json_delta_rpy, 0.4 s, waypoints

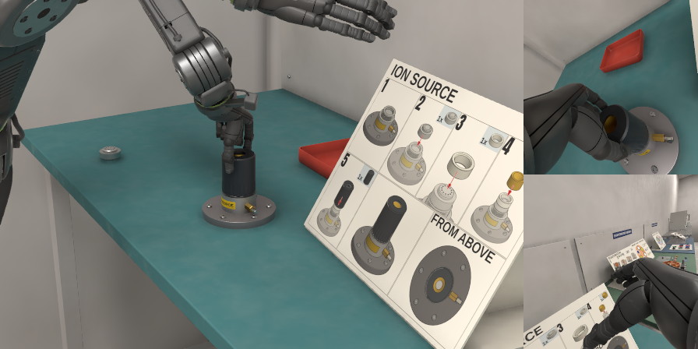R 513 -286 388, 80 16 -58, 36 -90 24, 81, tips 13 -10 103, 18 89 104, 3 90 105, -11 90 102, -24 88 86. L 500 64 96, -1 -1 -100, -72 -70 1, 34, tips 13 -7 105, 12 -70 105, 5 -38 53, -8 -35 47, -18 -35 43. Base. Camera 46 -1139 575, 35 86 -37, 92 -38 0

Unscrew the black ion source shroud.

{"right": {"position": {"x": 0.7, "y": 0.1, "z": -0.1}, "rotation": {"roll": 0.0, "pitch": 0.0, "yaw": 0.1}}, "left": {"position": {"x": 0.6, "y": -1.7, "z": 0.6}, "rotation": {"roll": 0.7, "pitch": -0.4, "yaw": 23.9}, "grip": 0.23, "thumb": {"thumb_x": 3.0, "thumb_y": -21.7, "thumb_z": -3.0}, "index": {"index_x": 3.4, "index_y": 22.5, "index_z": -3.6}, "ring": {"ring_x": -0.1, "ring_y": -0.2, "ring_z": -0.3}, "little": {"little_x": 0.3, "little_y": 0.0, "little_z": 0.0}}, "base": {"forward": 0.1, "left": -0.1, "turn_left": 0.0}}
